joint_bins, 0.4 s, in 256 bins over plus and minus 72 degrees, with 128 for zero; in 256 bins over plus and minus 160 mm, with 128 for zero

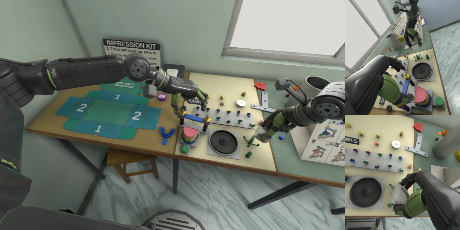R joints 72 66 -73 116 72 -78 77, 438 -252 115, -25 34 -90, 86 -34 -37, 46, tips 15 15 125, 24 78 125, 6 76 125, -10 42 56, -22 42 51. L joints 89 43 -93 107 107 -36 -10, 445 11 174, -8 -30 -95, -38 89 -25, 69, tips 15 -6 124, 24 -89 126, 6 -92 126, -10 -40 66, -21 -39 59. Torso joints 448. Base. Camera 99 12 562, 63 11 -77, 17 -98 0

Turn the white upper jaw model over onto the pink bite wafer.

131 117 133 107 156 126 122 84 129 128 127 128 129 129 128 128 128 128 129 127 128 128 128 132 135 123 134 125 144 155 166 128 126 128 128 130 128 128 130 128 128 128 128 128 128 128 127 128 128 128
